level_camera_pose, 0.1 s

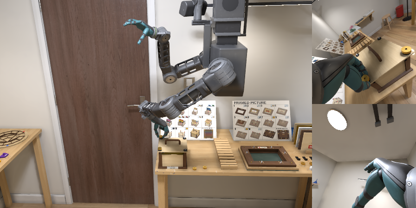R -125 157 1530, -61 34 -71, -48 -88 -1, 96, tips 15 -12 123, 21 106 124, 4 106 125, -13 107 122. L 9 844 1661, -1 100 0, -99 -1 11, 20, tips 17 -30 124, 24 -64 125, 6 -67 125, -10 -43 56. Base. Camera 992, -1 35 94, 100 3 0
R469539633439534429452412499096t500500500i500500500m500500500r500500500 L502711665499600500401499511020t500500500i500500500m500500500r500500500 B500500500

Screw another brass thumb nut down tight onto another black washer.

R469539632 L503711665499600500407499464024t499501500i500498500m500499500
